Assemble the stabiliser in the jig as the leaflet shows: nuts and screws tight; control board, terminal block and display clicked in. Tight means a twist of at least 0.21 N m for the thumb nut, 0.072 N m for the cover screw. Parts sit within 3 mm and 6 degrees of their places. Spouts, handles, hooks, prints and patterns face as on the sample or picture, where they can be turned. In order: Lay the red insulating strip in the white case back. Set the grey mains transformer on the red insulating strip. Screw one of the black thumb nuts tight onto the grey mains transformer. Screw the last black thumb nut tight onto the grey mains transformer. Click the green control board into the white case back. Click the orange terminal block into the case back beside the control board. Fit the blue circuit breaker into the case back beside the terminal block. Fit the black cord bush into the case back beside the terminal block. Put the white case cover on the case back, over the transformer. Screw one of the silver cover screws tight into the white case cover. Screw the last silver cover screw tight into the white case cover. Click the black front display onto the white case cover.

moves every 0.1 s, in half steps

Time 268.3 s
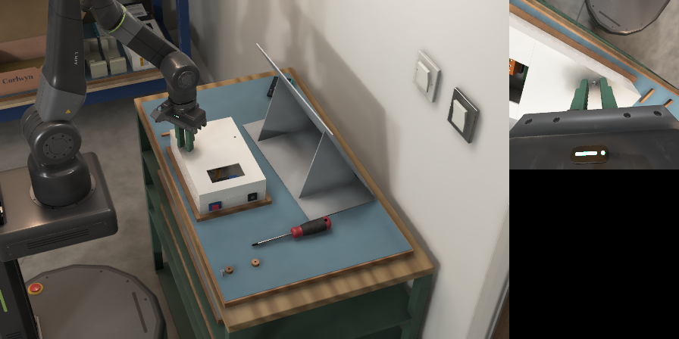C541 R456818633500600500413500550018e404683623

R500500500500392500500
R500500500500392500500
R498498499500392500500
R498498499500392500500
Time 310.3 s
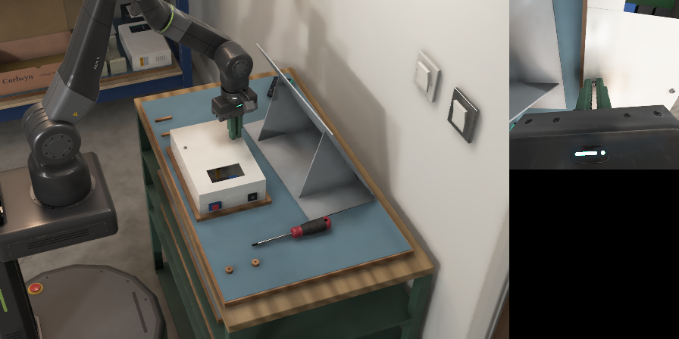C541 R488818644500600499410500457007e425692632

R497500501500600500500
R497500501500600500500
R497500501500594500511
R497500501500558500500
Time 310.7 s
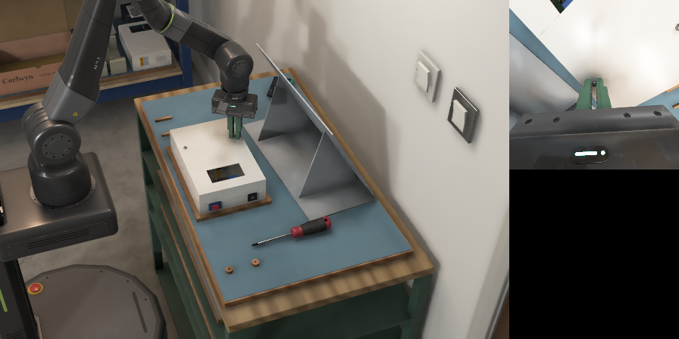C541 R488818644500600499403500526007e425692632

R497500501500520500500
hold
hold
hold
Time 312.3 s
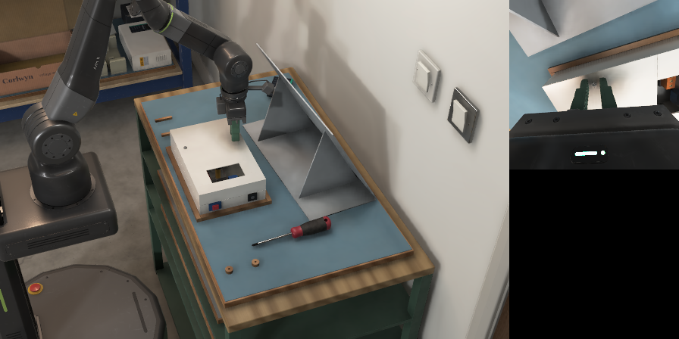C541 R488818644501600500514500401018e425692632

R498498499500392500500
R498498499500392500500
R498498499500392500500
R497500501500390500500
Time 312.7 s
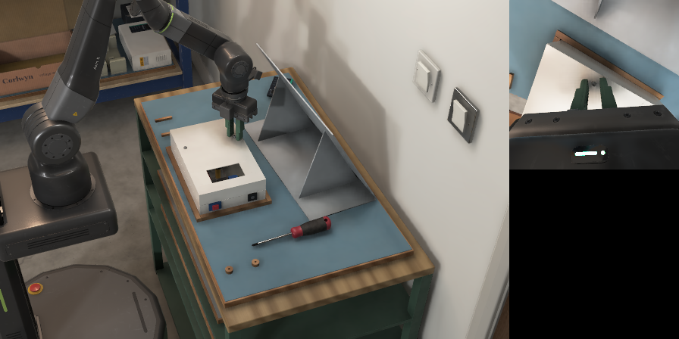C541 R488818644500600500588500453018e425692632

R497500501500390500500
R498498499500392500500
R498498499500392500482
R498498499500392500500
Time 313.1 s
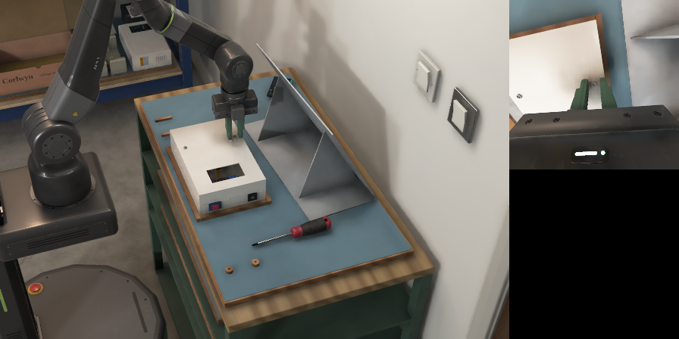C541 R488818644500600500594500534018e425692632

R498500499500400500500
R498500499500438500500
R498498499501478498500
hold
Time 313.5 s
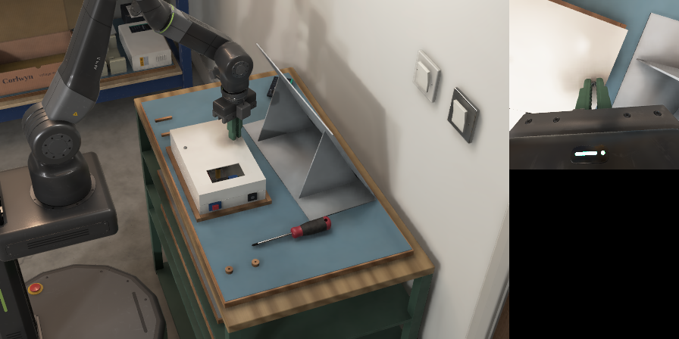C541 R488818644500600500574500567007e425692632

hold
hold
hold
R498498499500548500500
R498498499500594500500
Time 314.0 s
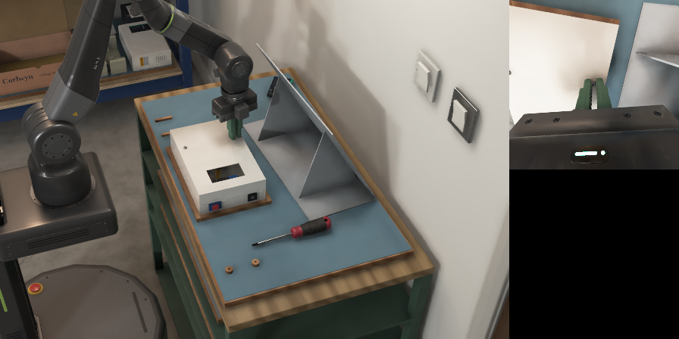C541 R488818644500600501589500546007e425692632

R498498499500606500500
R498498499500608500500
R498498499500608500500
R498498499500608500500
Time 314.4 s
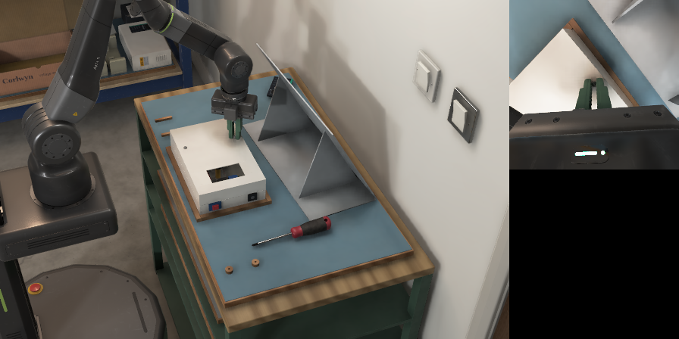C541 R488818644500600501594500466007e425692632

R498498499500608500500
R498498499500608500500
R498498499500608500500
R498498499500608500500
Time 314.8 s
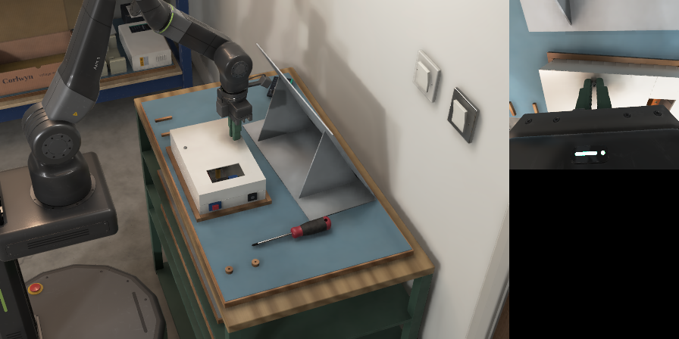C541 R488818644500600500538500408007e425692632

R498498499500610500500
R498498499500610500500
R498498499500608500500
R498498499500608500500
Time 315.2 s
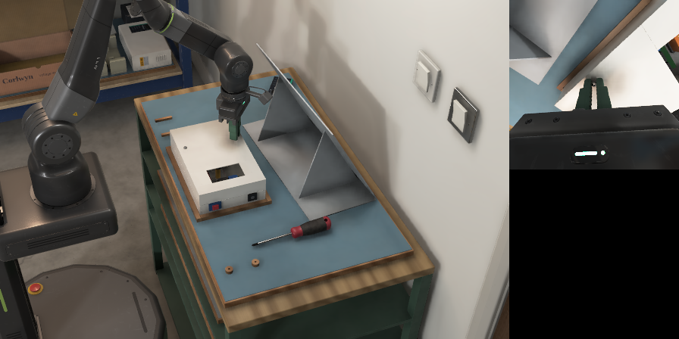C541 R488818644500600500467500406007e425692632

R498498499498610499500
R498498499500610500500
R498498499500610500500
R498498499500610500500
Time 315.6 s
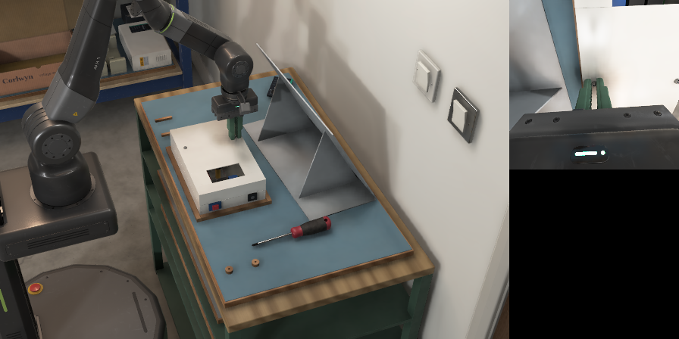C541 R488818644500600500404500471008e425692632

R498498499500610500500
R498498499500602500500
R498498499498564499500
hold
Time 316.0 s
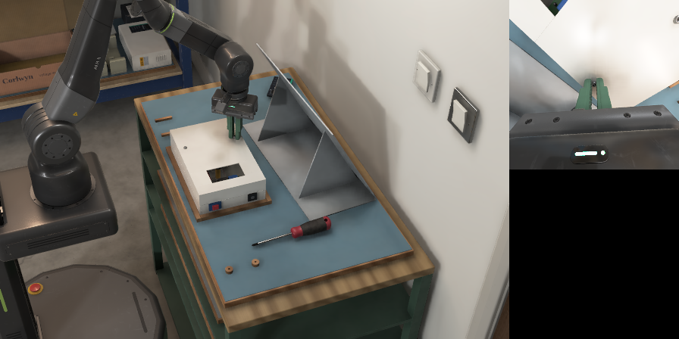C541 R488818644500600499404500529007e425692632

hold
hold
R498498499500500500510
R498498499500500500509
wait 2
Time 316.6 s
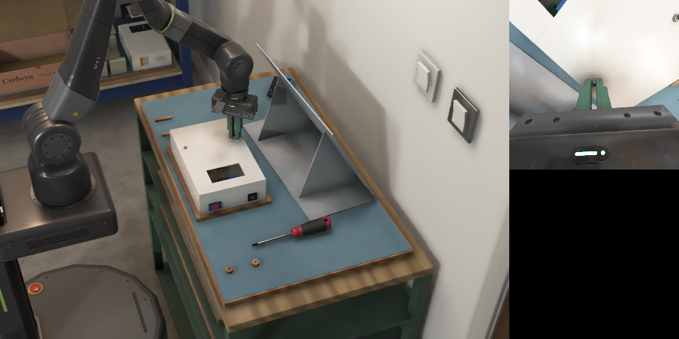C541 R488818644500600499405500530013e425692632

hold
hold
R497488501
R497468501
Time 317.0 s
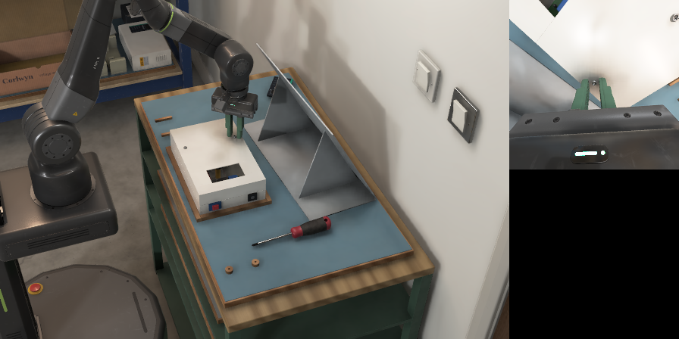C541 R488816644500600499405500530016e424691632

R498442499501500498540
R498416499500500500540
R495406504500500500540
R491412513501498498540
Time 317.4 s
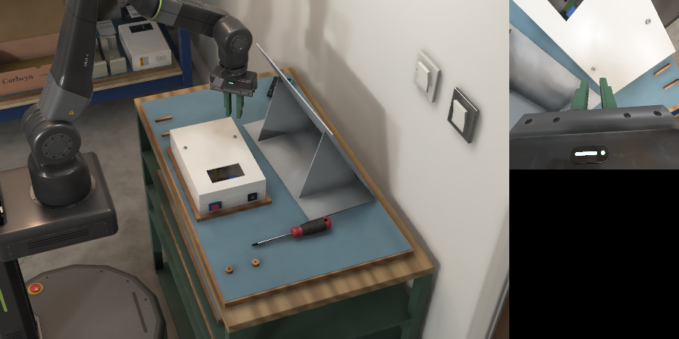C541 R487798645500600500405500530029e415686627

R482444536502494497540
R467496565502490494534
R463532584501490491500
R470540592500492493500
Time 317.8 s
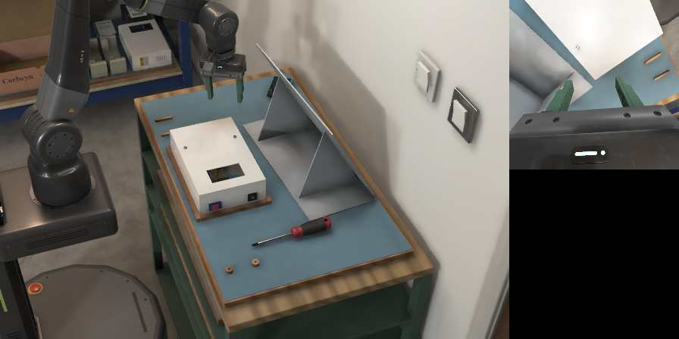C541 R481798660506600501403505523074e408685629

R481540594499494494500
R493540595
R504538596499500497500
R515538594498502499500
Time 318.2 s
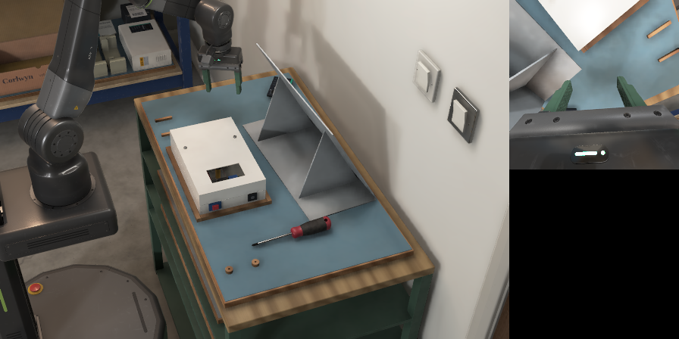C541 R480807681508600499403508522074e413689642

R525536590499504502500
R536534588499504502500
R547532584499502502500
R556530578501502503500
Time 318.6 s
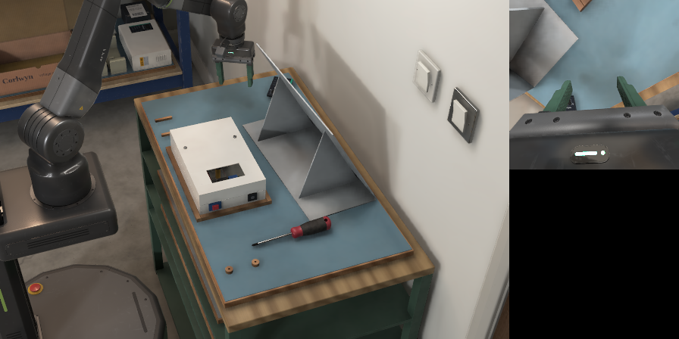C541 R489815701506600497403506524074e423701658

R566528570502502504500
R575526564502502504500
R578526559502502504500
R580526556502500504500
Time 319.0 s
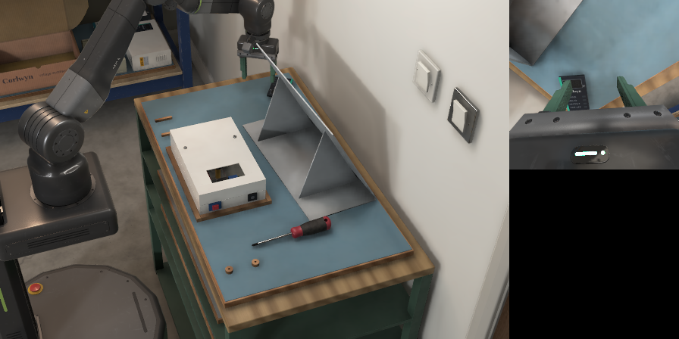C541 R506821716502600498403503525074e435717669

R579524550503500502500
R574522544505500503500
R553520529
R525520513
